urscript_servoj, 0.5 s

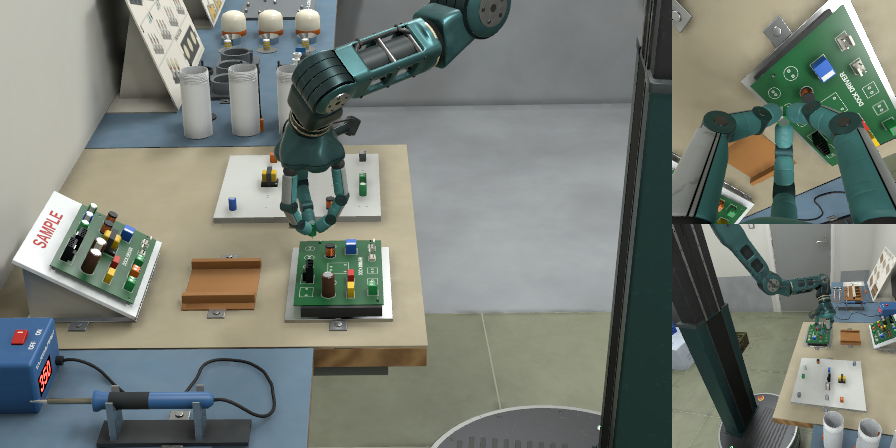R joints -47 21 63 -38 -98 -72, 397 237 61, 0 0 -100, -47 88 0, 7, tips 0 -12 152, 10 6 152, -11 6 152. Torso joints 833. Base. Camera 115 1656 749, 15 -89 -43, -99 -16 -2
servoj([-0.8164, 0.3684, 1.1066, -0.6668, -1.7022, -1.2621])
rq_move(242)
set_thumb([0.000, -0.012, 0.152])
set_index([0.010, 0.006, 0.152])
set_middle([-0.011, 0.006, 0.152])
set_torso([0.833])
set_base([0.000, 0.000, 0.0000])

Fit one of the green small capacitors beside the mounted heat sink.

servoj([-0.8838, 0.5244, 0.7716, -0.6357, -1.5964, -1.1000])
rq_move(255)
set_thumb([0.000, -0.002, 0.147])
set_index([-0.002, -0.001, 0.145])
set_middle([0.002, -0.001, 0.145])
set_base([0.000, 0.000, 0.0003])
